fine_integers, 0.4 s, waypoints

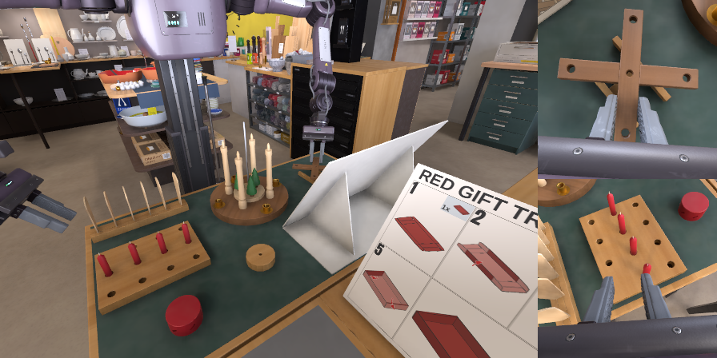R 449 -421 157, 23 63 -74, 94 -35 0, 30. L 389 321 59, 35 -35 -87, -71 -71 0, 23. Base. Camera 1029 -288 483, -73 46 -50, 54 84 -3
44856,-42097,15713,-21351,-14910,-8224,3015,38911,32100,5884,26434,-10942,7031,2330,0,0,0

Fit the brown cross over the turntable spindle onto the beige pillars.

44840,-42127,15719,-21350,-14905,-8227,3014,39171,26908,12506,26389,-10925,7125,48,6,-6,1
